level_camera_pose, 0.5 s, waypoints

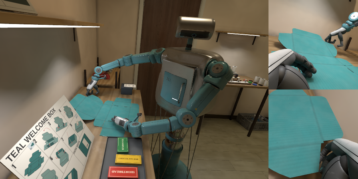R -305 568 1190, 20 98 6, -70 19 -68, 29, tips 16 16 107, 16 77 107, 6 44 74. L -44 596 902, 2 47 88, 99 14 -10, 62, tips 20 -7 125, 21 -84 126, 6 -83 125. Base. Camera 611, 3 38 93, 100 -7 0
R424642547520598506430519432029t500500500i500500500m500500500 L489649475502547588599514490062t500500500i500500500m500500500 B500500500

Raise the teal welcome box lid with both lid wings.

R435622546537593497444520420029 L489651476502548588599513491059t496498500i500501500m497501500
